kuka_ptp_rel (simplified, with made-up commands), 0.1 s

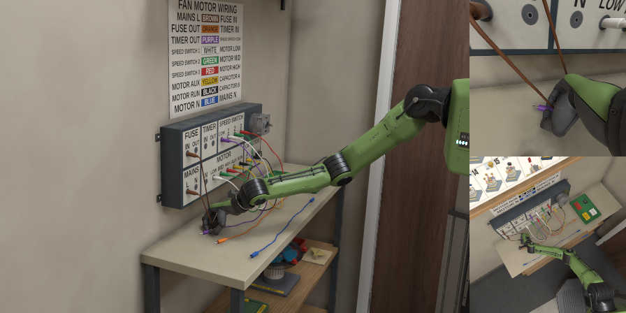R joints 14 42 63 -54 103, 516 -630 -1, 48 -8 -87, -9 -100 4, 1, tips 18 34 107, 19 56 109, 6 44 74, -10 41 66. Torso joints 757. Base. Camera 1355 576 647, -60 -76 -25, -79 61 2

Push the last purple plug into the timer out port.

GRIP(0.4)
SET_thumb({thumb_x 0.0, thumb_y 4.2, thumb_z -1.0})
SET_index({index_x 0.3, index_y -4.8, index_z -0.9})
SET_middle({middle_x 0.0, middle_y -0.6, middle_z -2.5})
SET_ring({ring_x 0.0, ring_y 0.0, ring_z -1.1})
